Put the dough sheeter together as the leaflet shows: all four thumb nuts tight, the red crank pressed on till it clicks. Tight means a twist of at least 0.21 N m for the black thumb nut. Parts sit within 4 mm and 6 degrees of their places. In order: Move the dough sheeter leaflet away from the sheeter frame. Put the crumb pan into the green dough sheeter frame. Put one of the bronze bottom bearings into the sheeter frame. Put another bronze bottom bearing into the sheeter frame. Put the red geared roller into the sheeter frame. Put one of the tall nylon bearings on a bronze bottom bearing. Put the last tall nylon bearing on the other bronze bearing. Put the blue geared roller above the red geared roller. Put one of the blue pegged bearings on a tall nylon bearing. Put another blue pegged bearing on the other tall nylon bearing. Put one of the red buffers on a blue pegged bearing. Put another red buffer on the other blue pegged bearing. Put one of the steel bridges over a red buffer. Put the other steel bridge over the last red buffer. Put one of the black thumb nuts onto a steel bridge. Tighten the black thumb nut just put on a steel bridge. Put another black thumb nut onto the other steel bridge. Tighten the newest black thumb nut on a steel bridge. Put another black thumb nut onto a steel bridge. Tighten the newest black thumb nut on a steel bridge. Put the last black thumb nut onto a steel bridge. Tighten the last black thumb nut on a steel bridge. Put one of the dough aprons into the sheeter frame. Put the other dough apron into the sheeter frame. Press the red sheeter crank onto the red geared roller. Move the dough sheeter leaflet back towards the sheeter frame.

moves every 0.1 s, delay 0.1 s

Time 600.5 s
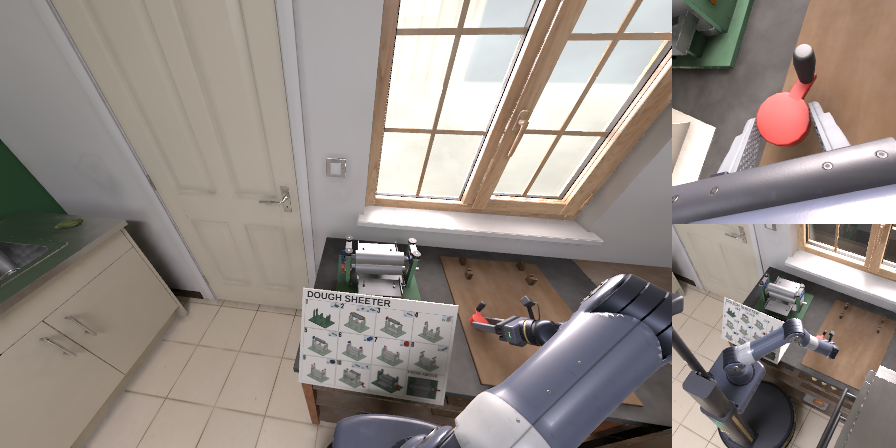C538 R627685359452568556588536532055e613578301

R486491545484523526500
R484490544482522526500
R481490543482521527500
R478491542481521527500
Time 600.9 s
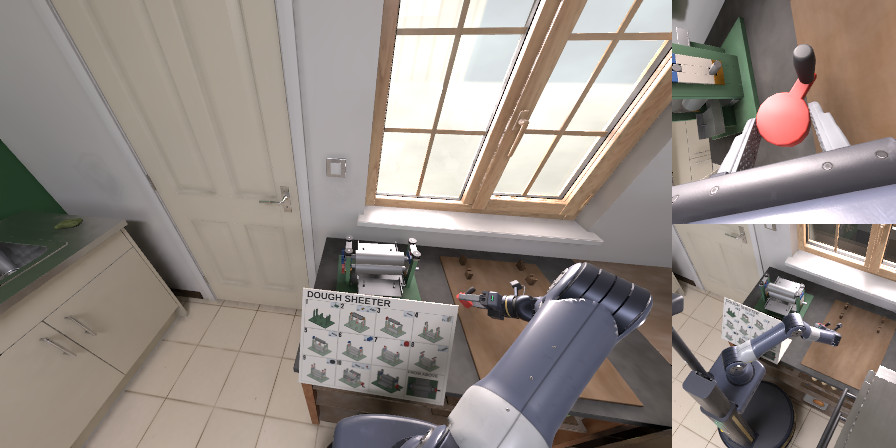C538 R621681379445562556570571490055e609583311

R475490542480520527500
R473490541479519527500
R471491538479518526500
R470494534480516524500
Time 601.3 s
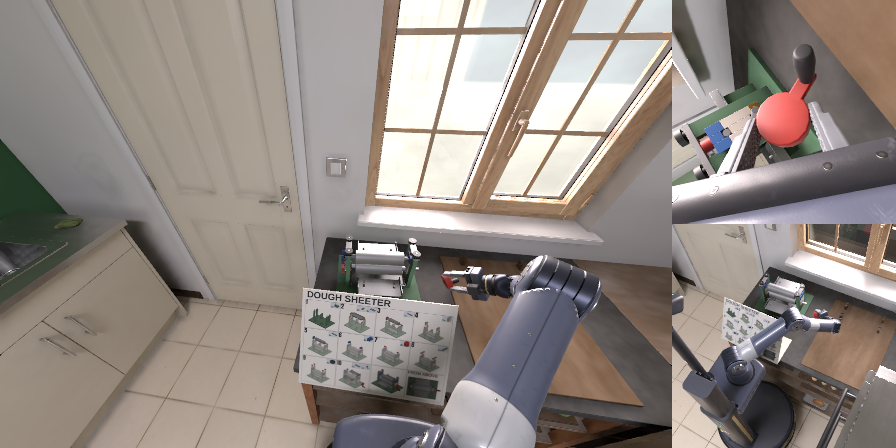C538 R610677397438556555529582450055e603588321

R472499528484513520500
R475504519488510515500
R478507511493506508500
R482506505497502504500
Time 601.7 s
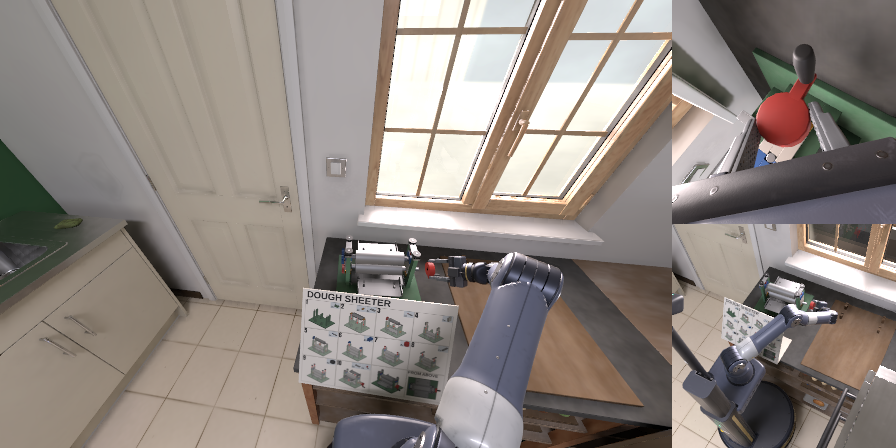C538 R598678408433551554498572430055e598593326

R488502501
R493500499500500500500
hold
hold
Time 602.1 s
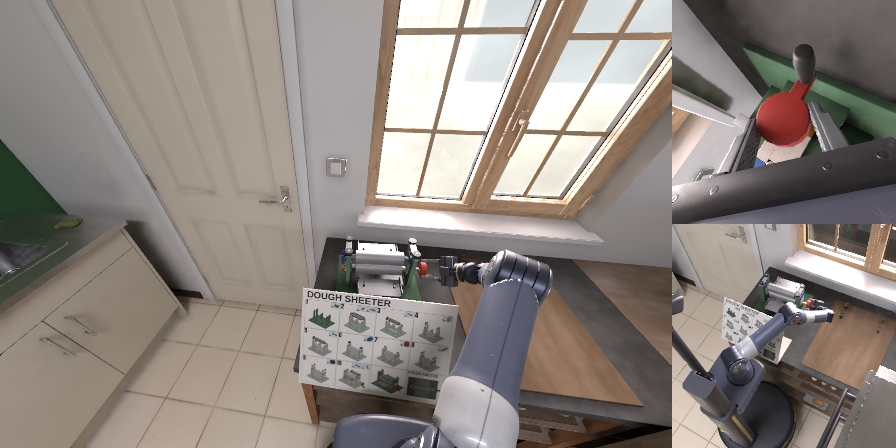C538 R594679409433551554496571429055e597592327

hold
hold
R500498499
R500498498
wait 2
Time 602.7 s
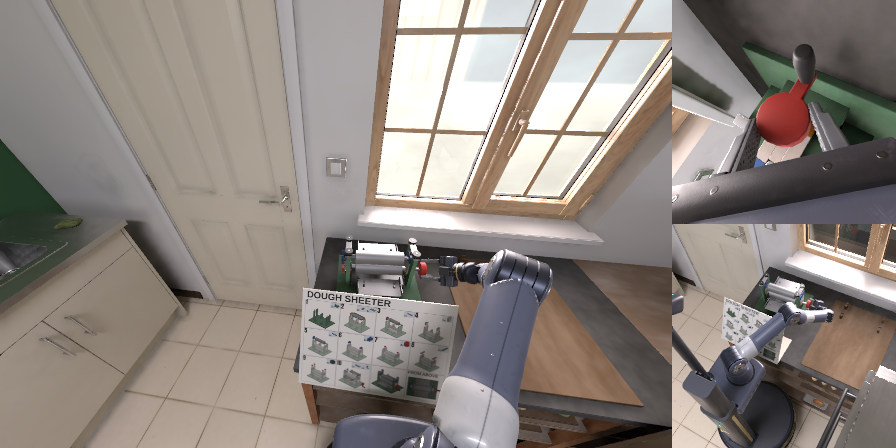C538 R594679409433551554496571429055e597592327

hold
hold
R499501497
R497502497500501500500
R496500498
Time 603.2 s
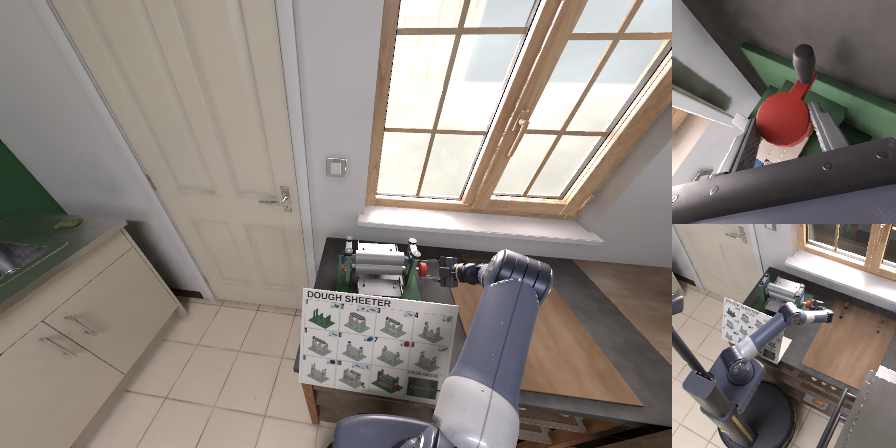C538 R593680408433551554496571429055e597592327

R494499499
R494499499
R494499499
R494499499
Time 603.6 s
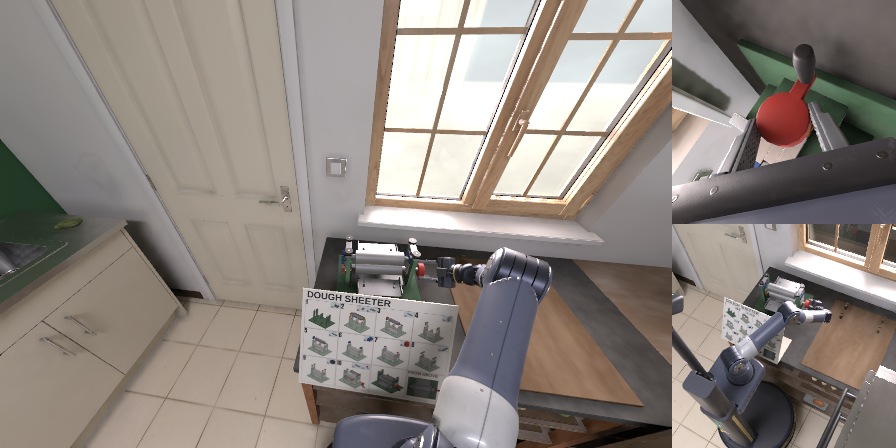C538 R591680409433551555495571429055e595591328

R494499499
R494499499
R494499500
R494499500
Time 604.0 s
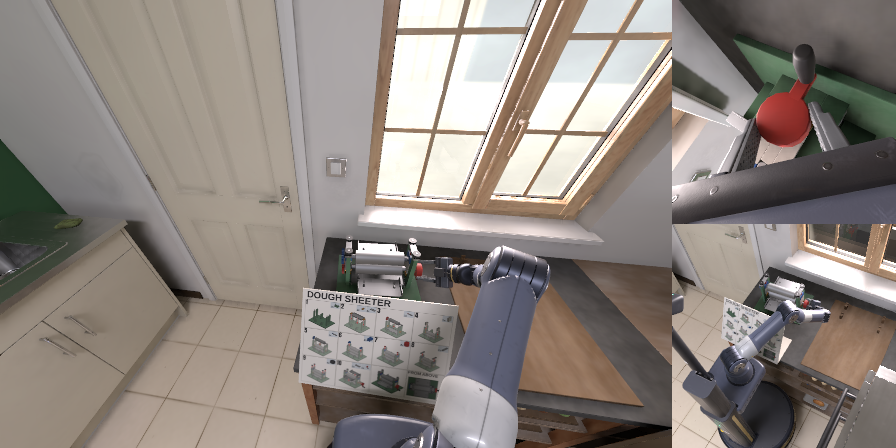C538 R589680409433551555495571429055e594590328

R495499499
R500499499
hold
hold
R500499499
